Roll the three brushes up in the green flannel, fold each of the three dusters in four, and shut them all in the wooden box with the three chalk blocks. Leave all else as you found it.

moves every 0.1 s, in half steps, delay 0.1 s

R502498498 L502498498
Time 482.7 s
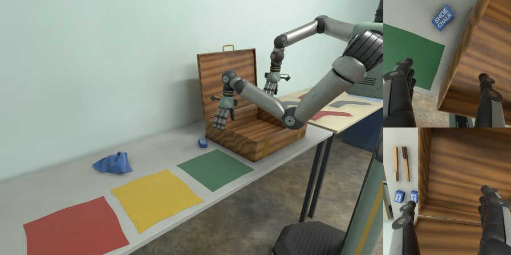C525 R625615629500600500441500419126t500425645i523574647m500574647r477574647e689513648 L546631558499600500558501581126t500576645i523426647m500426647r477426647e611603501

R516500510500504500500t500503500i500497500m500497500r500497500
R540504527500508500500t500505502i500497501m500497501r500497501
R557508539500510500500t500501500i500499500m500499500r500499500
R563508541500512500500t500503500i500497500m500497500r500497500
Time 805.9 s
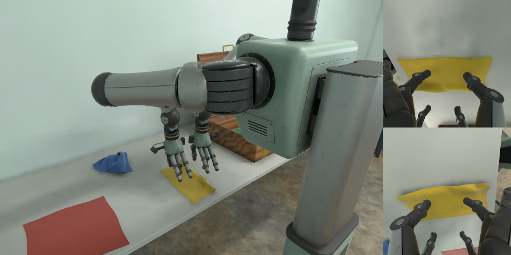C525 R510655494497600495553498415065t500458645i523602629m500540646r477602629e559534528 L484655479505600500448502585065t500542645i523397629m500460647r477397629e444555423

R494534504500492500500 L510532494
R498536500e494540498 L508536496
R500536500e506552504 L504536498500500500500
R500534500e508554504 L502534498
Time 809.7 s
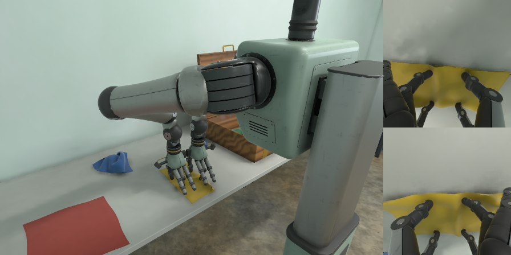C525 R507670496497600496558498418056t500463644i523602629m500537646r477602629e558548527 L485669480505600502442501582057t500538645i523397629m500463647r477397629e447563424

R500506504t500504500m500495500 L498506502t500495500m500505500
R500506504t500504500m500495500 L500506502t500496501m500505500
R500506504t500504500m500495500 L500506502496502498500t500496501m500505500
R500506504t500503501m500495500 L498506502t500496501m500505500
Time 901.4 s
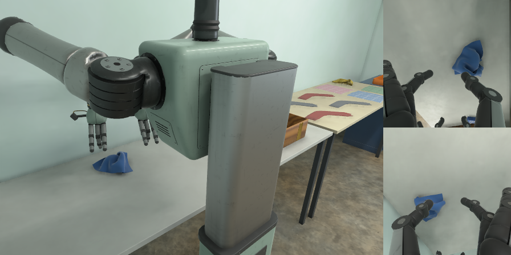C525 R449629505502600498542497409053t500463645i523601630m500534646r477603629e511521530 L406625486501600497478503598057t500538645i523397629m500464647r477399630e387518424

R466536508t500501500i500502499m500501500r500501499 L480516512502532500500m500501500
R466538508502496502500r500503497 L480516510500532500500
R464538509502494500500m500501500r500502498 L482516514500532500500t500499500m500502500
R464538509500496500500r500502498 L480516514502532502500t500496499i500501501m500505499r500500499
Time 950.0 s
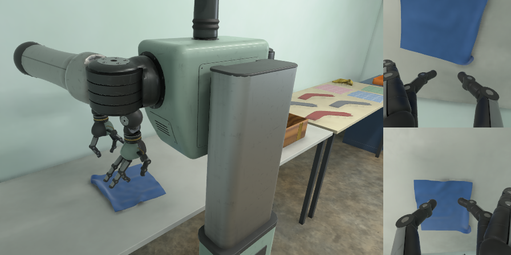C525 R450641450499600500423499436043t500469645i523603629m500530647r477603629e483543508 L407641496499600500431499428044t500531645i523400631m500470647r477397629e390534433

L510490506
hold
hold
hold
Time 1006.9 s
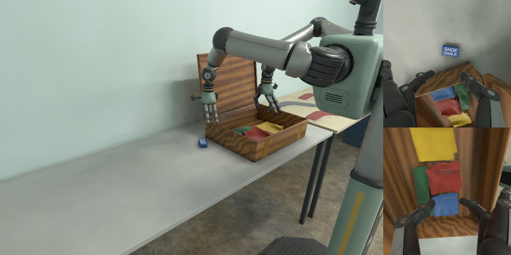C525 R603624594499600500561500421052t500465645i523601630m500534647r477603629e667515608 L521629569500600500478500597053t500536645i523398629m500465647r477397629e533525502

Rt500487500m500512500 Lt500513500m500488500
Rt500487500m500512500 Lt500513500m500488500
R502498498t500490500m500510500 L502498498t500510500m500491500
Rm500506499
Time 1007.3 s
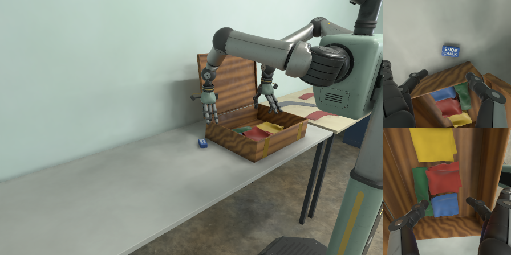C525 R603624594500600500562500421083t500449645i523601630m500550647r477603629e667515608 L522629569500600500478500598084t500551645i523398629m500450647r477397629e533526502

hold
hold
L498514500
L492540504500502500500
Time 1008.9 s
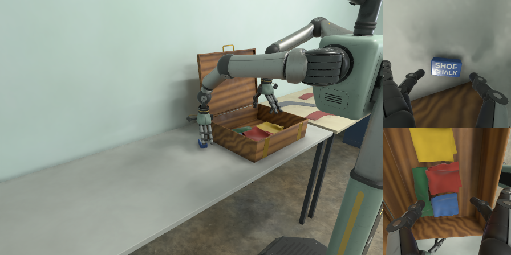C525 R603624594500600500562500421092t500445645i523601630m500554646r477603629e667516608 L517661572500600499481501598092t500556645i523398629m500446647r477397629e540552511

L502530498
L502512498
hold
hold
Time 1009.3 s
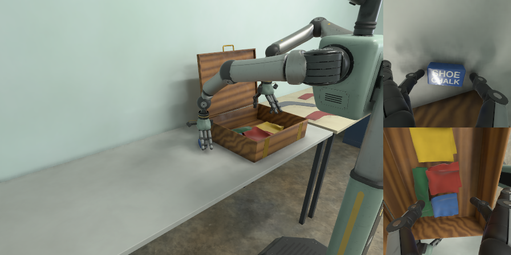C525 R603624594500600500562500421092t500445645i523601630m500554646r477603629e667516608 L517668572500600499481501598092t500556645i523398629m500446647r477397629e543557513

L502498496
hold
hold
L502498496
hold
L502498496
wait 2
Lt500496500m500501500
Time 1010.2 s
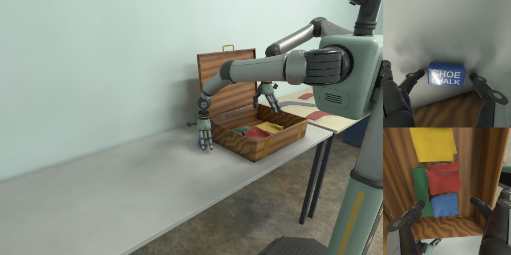C525 R603624594500600500562500421092t500445645i523601630m500554646r477603629e667516608 L517668572500600499481501598092t500556645i523398629m500446647r477397629e543557512

Lt500493500m500505500
Lt500490500m500508500
Lt500490500m500511500
Lm500512500
Lt500495500m500511500
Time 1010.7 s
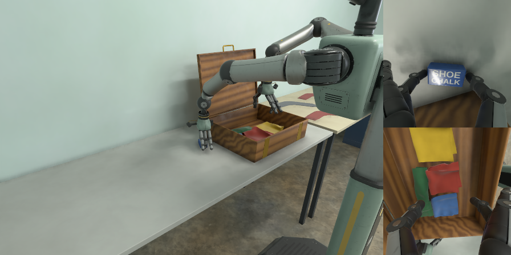C525 R603624594500600500562500421092t500445645i523601630m500554646r477603629e667516608 L517668572500600499481501598074t500546645i523398629m500455647r477397629e543557512

Lt500495500m500499500
Lt500505500m500501500
Lt500501500i500502502m500508499r500501501
Lt500497500i500504504m500516498r500505504
Lt500490499i500506505m500520497r500508506
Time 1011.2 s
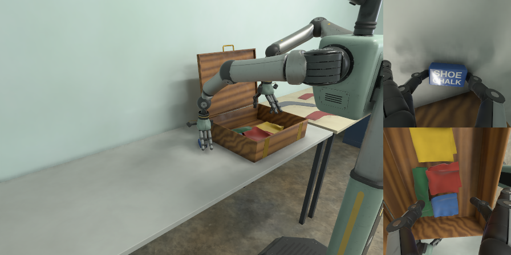C525 R603624594500600500562500421092t500445645i523601630m500554646r477603629e667516608 L517668572500600499481501598069t500546645i523398629m500459647r477397629e543557512

Lt500489499i500506505m500516497
Lt500487499i500506505m500517497r500506505
Li500506505r500507504
Li500507505r500507504
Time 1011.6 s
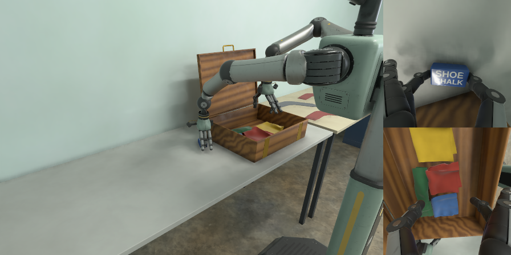C525 R603624594500600500562500421092t500445645i523601630m500554646r477603629e667516608 L517668572500600499481501598065t500546645i523404635m500463646r477405635e543557512

Li500506504r500507504
Lr500507504
Li500504503r500507504
Li500505503r500507504
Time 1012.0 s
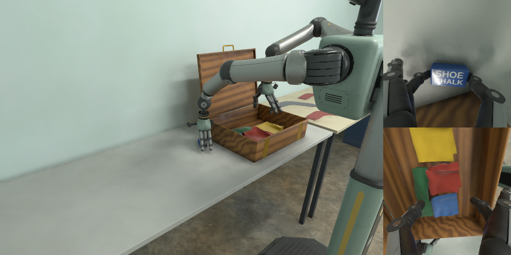C525 R603624594500600500562500421092t500445645i523601630m500554646r477603629e667516608 L517668572500600499481501598065t500546645i523411640m500463646r477413640e543557512

Li500503502r500506503
Li500500499
L502496496i500500499
Li500501500
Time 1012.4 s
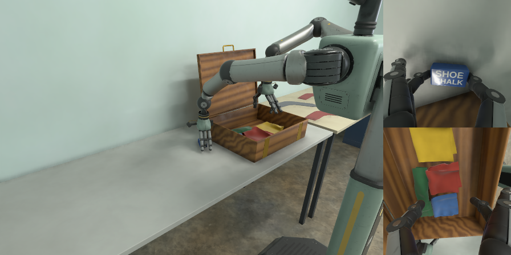C525 R603624594500600500562500421092t500445645i523601630m500554646r477603629e667516608 L517668572500600499481501598065t500546645i523415642m500463646r477421644e543557512

Li500505503
L502496498i500506503
L502484496
L504466496
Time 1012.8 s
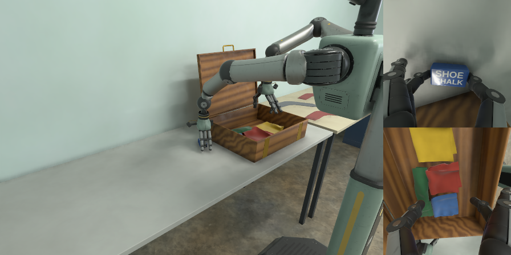C525 R603624594500600500562500421092t500445645i523601630m500554646r477603629e667516608 L517668572500600499481501598065t500546645i523418644m500463646r477422645e543557512

L504454494i500502501
L506452492
L506448490500502500500
L510444488500504500500
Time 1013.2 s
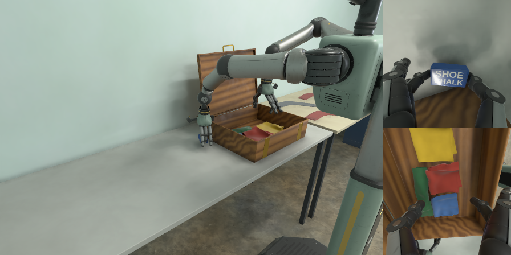C525 R603624594500600500562500421092t500445645i523601630m500554646r477603629e667516608 L518660571500600500481500598065t500545645i523422645m500463647r477422645e538550509

R502498500 L512440486500506500500
R504498500 L516436486500508500500
R506498504 L522434486500508500500
R508498508 L524434482500508500500
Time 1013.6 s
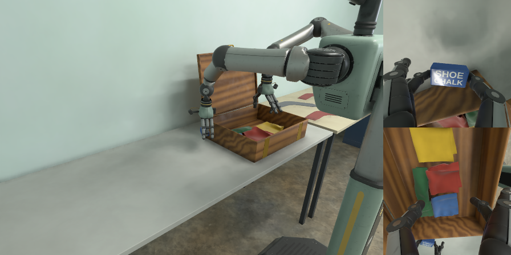C525 R604624594500600500562500421092t500445645i523601630m500554646r477603629e667516608 L520647569500600500485500599065t500546645i523422645m500463647r477422645e533540504

R510498512 L530440484500510500500
R514498514 L538450485500512500500
R516498516 L550464487500518500500
R516500518500502500500 L560474489500526498500
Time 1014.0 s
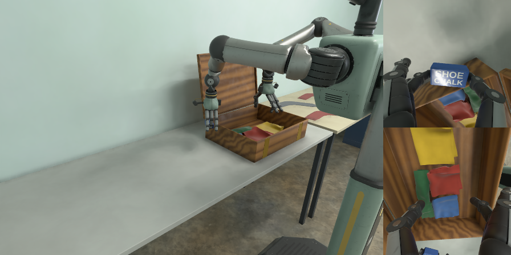C525 R606624597500600500562500421092t500445645i523601630m500554646r477603629e671516609 L527634566499600500494500600065t500546645i523422645m500463647r477422645e530530498

R516500520 L570484489500530498500
R518498520e510494502 L578492489500530500500
R516496520e510494502 L582496491500530500500
R516498520 L582498493500530500500
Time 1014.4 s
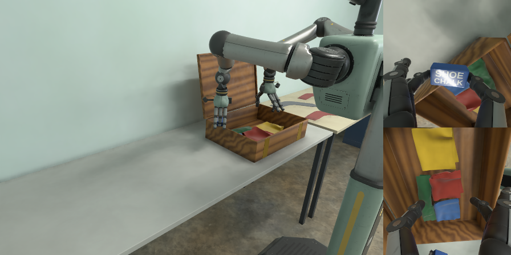C525 R609624602500600500561500421092t500445645i523601630m500554646r477603629e674515609 L543632564499600501516499599065t500546645i523422645m500463647r477422645e531527499

R516500520 L580500493500532500500
R516498520 L582498493500532498500
R516498518 L580498491498530498500
R516498518502502500500 L580500489498530500500
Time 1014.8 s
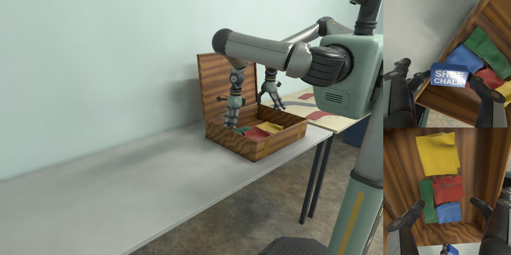C525 R612624606500600500561500421092t500445645i523601630m500554646r477603629e677515610 L558632563500600501536499593065t500546645i523422645m500463647r477422645e533526502

R516498520 L578502491500530500500
R516498520 L578504491502530498500
R516498520e520514508 L574506493500526498500
R516498518e518518508 L570510493500522500500
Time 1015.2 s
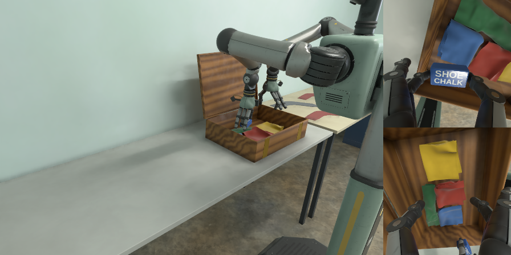C525 R616624610500600500560500420092t500445645i523601630m500554646r477603629e680515611 L575633562500600500556500583065t500546645i523422645m500463647r477422645e538526508

R516500518e516514506 L566514493500520500500
R514498518 L564518493500520500500
R514496518 L560522493500522500500
R516496518 L552524493502522500500e534512532
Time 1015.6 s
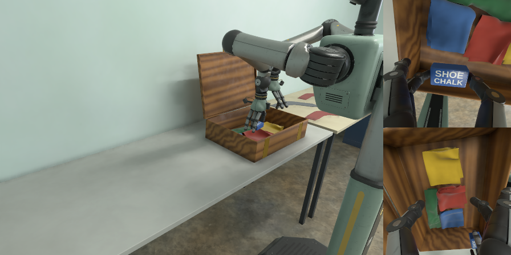C525 R620624615500600500560500420092t500445645i523601630m500554646r477603629e686518612 L591637561500600500570500571065t500546645i523422645m500463647r477422645e546530517

R516498518 L542528493502516500500
R514498518 L530532494
R514498518500502500500 L520538496500502498500
R514498518 L510542496
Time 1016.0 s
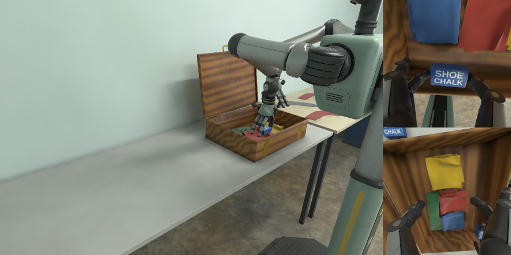C525 R623624620500600500560500420092t500445645i523601630m500554646r477603629e689518613 L600644560499600500577500564065t500546645i523422645m500463647r477422645e551534522

R514498518 L504546496
R514498518 L502546498
R514498518e514514504 L502546498
R516498518e514518504 L502546496
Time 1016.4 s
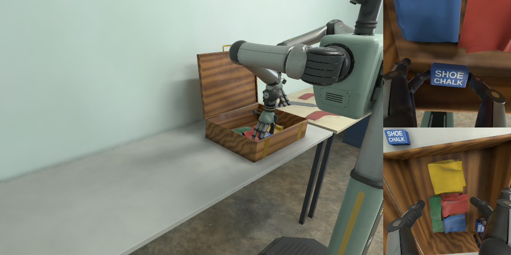C525 R626624624500600500560500420092t500445645i523601630m500554646r477603629e691518613 L601653560500600500577500564065t500546645i523422645m500463647r477422645e552540523

R512498512e512516504 L502534496
Re502506502 L500514498
L498500498
R500498496
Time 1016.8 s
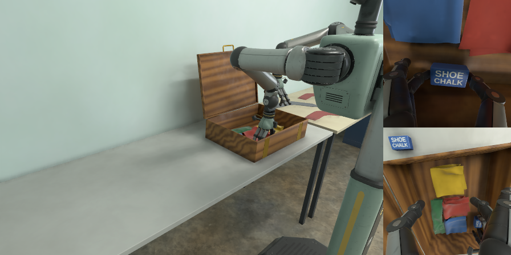C525 R628624627500600500560500420092t500445645i523601630m500554646r477603629e694521613 L601660560500600500577500564065t500546645i523422645m500463647r477422645e554545524

hold
hold
hold
R498498498 L498498500
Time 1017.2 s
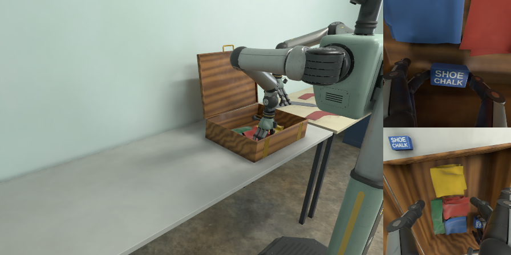C525 R628624627500600500560500420092t500445645i523601630m500554646r477603629e694521613 L601660560500600500577500564065t500546645i523422645m500463647r477422645e554545524

hold
hold
R500496496
hold
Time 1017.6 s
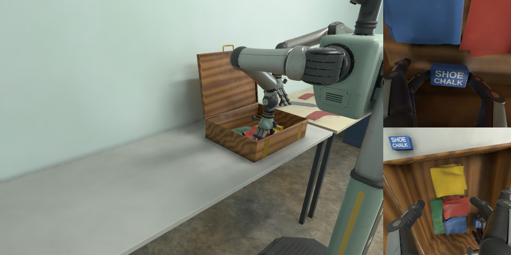C525 R628624627500600500560500420092t500445645i523601630m500554646r477603629e694521613 L601660560500600500577500564065t500546645i523422645m500463647r477422645e554545524

hold
L500502496
L500504496
L500506498
